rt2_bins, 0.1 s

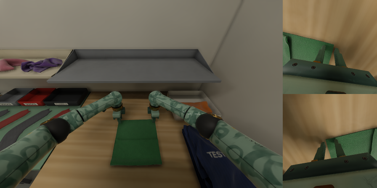R 551 -88 26, -4 -1 -100, -100 -2 4, 30. L 543 153 29, -4 0 -100, 100 3 -4, 30. Base. Head 0 40. Camera 142 0 610, 76 0 -64, 0 -100 0

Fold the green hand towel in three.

0 128 128 125 128 131 128 186 128 128 125 128 130 128 186 128 128 128 128 128
